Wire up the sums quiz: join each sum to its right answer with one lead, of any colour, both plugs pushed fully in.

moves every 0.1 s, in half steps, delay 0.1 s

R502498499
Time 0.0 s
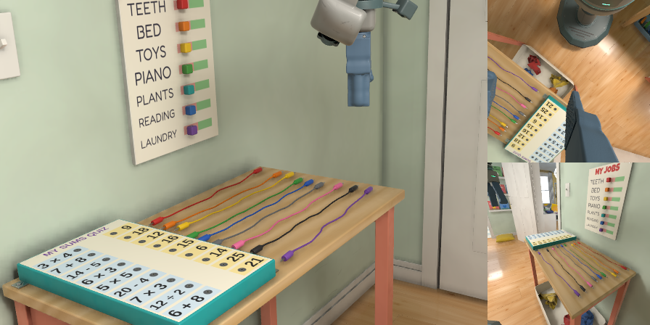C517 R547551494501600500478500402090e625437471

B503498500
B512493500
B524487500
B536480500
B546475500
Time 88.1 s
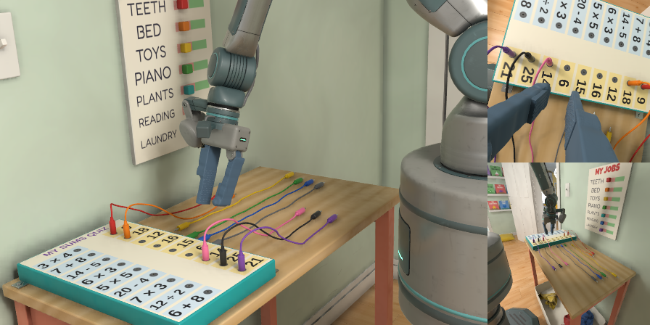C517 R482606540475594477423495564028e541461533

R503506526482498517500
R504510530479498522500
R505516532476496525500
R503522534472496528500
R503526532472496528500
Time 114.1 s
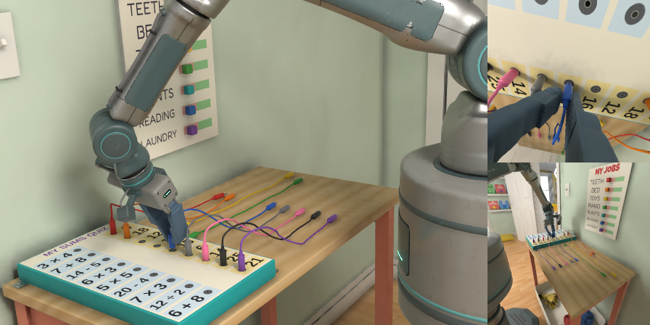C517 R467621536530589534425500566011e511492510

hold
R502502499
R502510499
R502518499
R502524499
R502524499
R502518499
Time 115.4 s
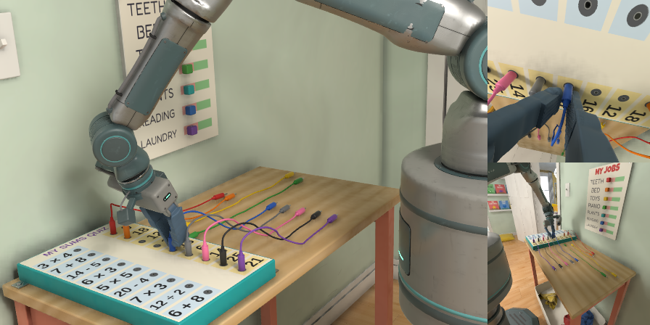C517 R467622536531589534425500566011e510493510

hold
R502494501499500502500
R500480500495498505500
R496462501491498511500
R494450502481500520500
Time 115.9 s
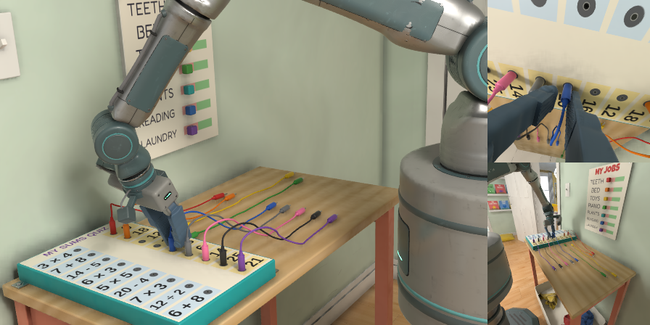C517 R466621536528590532425500566018e511492510

R495448504474500526500
R496450509471498529500
R500454515471498529500
R502460522472498526500
R503468526474498526510
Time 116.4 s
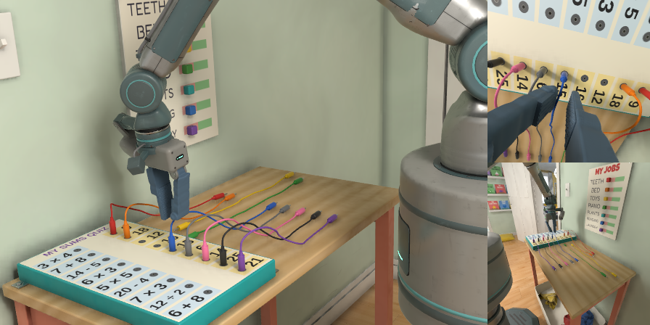C517 R465609538506599510424498565018e523475518

R504478530475498523500
R506484529479498520500
R506490529480498518500
R505494526482498517500
R507498525484498517500
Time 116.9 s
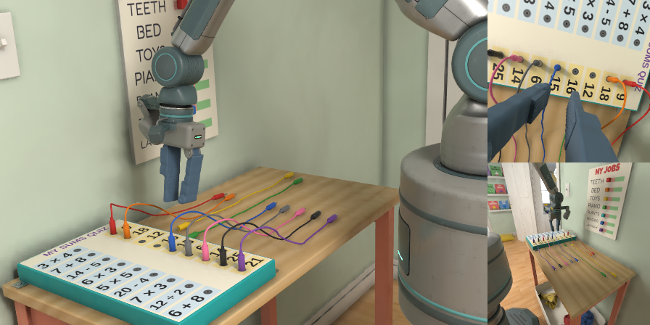C517 R466605545488599490424497565028e532468529

R506500523484498517500
R507500525484496517500
R507502525482496517500
R507504527482498517500
R507506527481498520500
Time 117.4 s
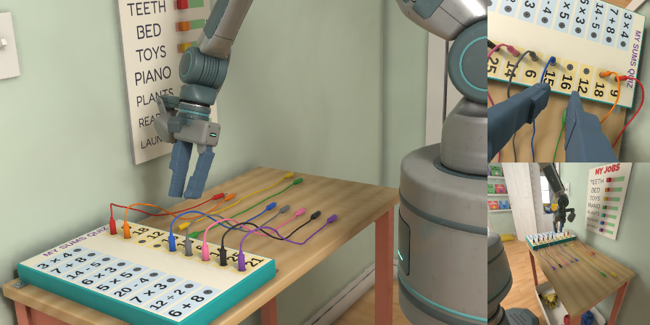C517 R468606552474593475423496564028e535469539

R508510529477496523500
R507514533476496525500
R508520535474496526500
R506526531472496528500
R507532525471496529500
